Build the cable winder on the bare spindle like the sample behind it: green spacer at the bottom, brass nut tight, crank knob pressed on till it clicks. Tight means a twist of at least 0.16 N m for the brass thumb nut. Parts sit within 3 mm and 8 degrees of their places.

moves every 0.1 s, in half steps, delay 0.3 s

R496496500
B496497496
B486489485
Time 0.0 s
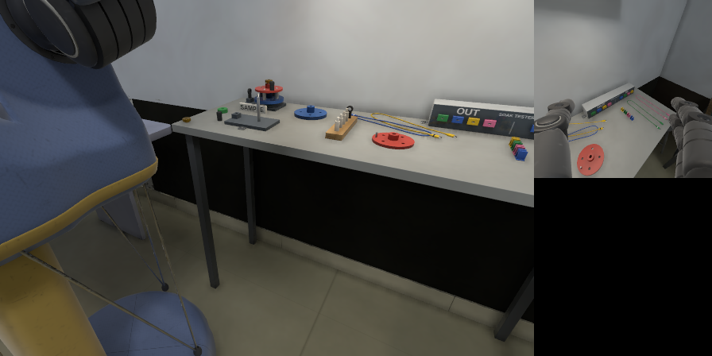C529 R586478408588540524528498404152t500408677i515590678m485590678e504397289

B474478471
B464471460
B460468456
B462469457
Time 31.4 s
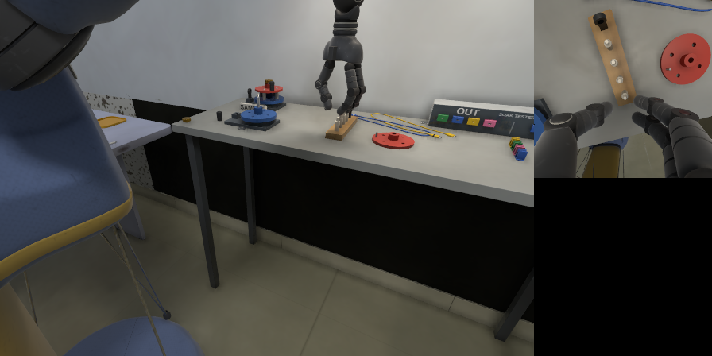C529 R547549449500600500565500424032t500472676i515527678m485526678e555427346

R501534498i500495500m500495500
R499542497i500498499m500498499
R498540499t500508498i500493498m500493498e520542504
R496532498t500503499i500497499m500497499e523550501
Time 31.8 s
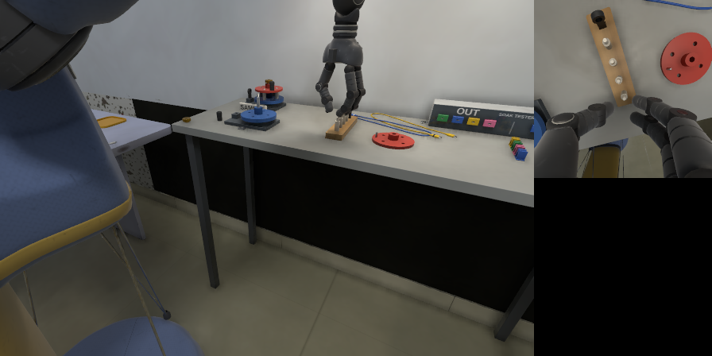C529 R548552449500600500565500424024t500476676i515523678m485522678e556428346

R496524498t500508497i500493498m500493498e520542500
Rt500497501i500502501m500503501e511524500
R497500501
hold
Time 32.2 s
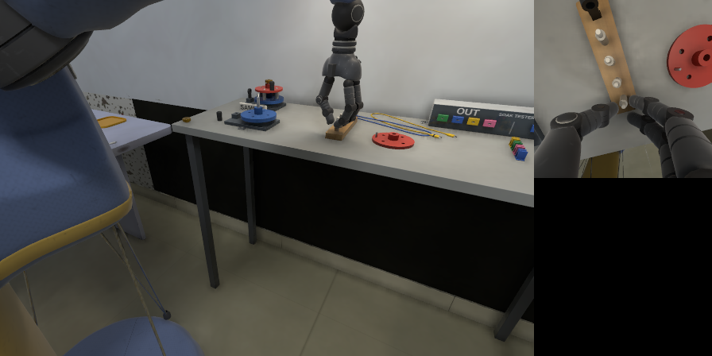C529 R548561449500600500565500424013t500482675i515518677m485517677e560437347

hold
Rt500503500i500497500m500497500
R499498502i500496500m500496500
Rt500504500m500496500
R497496501500502500500t500504500i500496500m500496500
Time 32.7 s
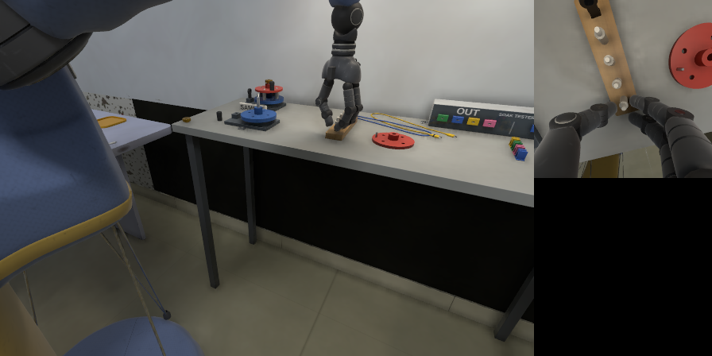C529 R548561449500600500565500424019t500479676i515520678m485520678e561438347

Ri500496500m500496500
Rt500504500i500496500m500496500
Rt500499500i500501500m500496500
Ri500501500m500496500
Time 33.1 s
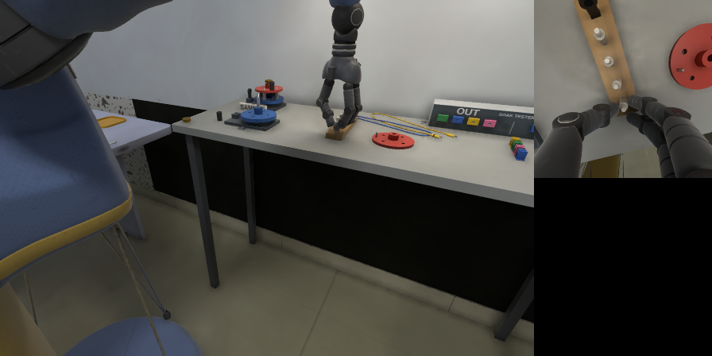C529 R548561449500600500565500424010t500483676i515516678m485515678e561438347

Rm500495500
R498494499m500495500
R498482499t500502499i500498499m500499499
R497462501500498500500t500507498i500494498m500497498
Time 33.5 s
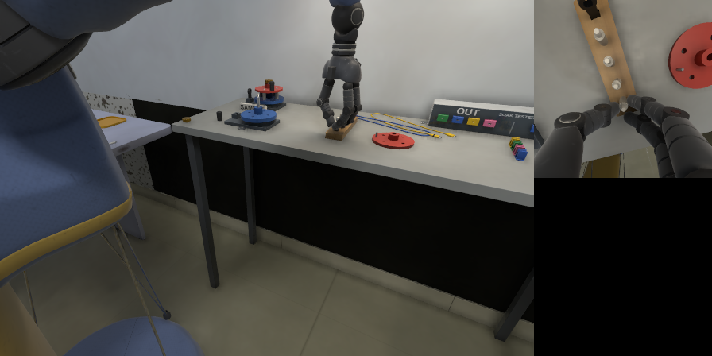C529 R548561449500600500564500424008t500483676i515516678m485511678e561438347

R497436501t500504500i500495500m500499500
R497414501t500499501i500499500m500501501
R495406502500498500500t500502499i500496498m500498500e479454487
R489412506500494500500t500507496i500493496m500494497
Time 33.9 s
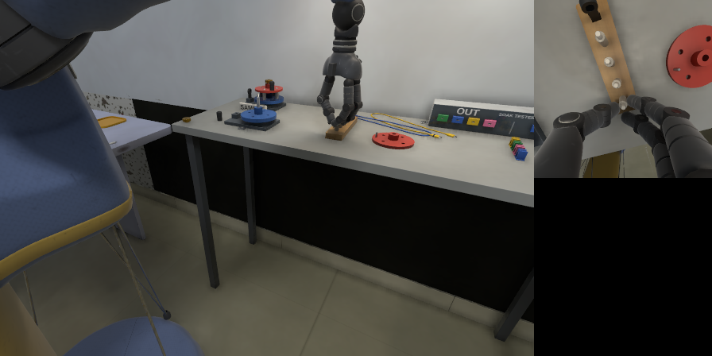C529 R548556449500600500565500424003t500485676i515515678m485507677e559435345

R478430510499488497500t500510495i500492496
R468450515499482497500t500510496i500491497m500494497
R456470523499474497500t500508497
R447484528501466498500i500490497
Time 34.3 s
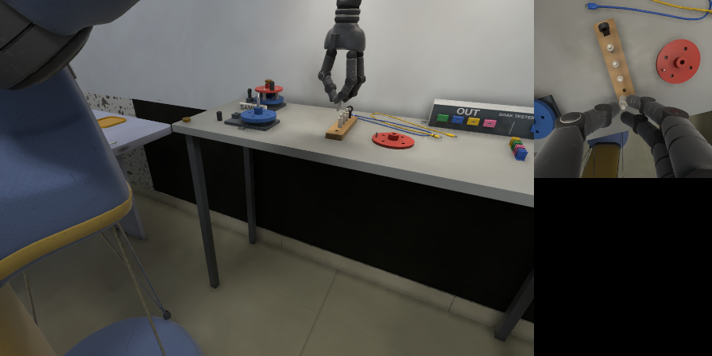C529 R547540450500600501567501425002t500485676i515514678m485506677e556427343

R439494531501462498500t500506498i500489496m500498500e485484535
R437498530501462498500
R437498530501462498500
R439496531501462498500
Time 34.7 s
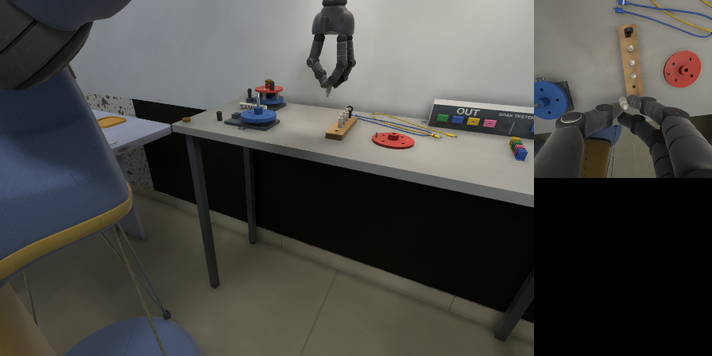C529 R539533454502600501579499438000t500487675i515515678m485502675e552422347

R437496530501462498500t500508497i500489496m500498499
R437496530501462498500
R437498530501462498500e481488535
R439498531503460499500e479486535
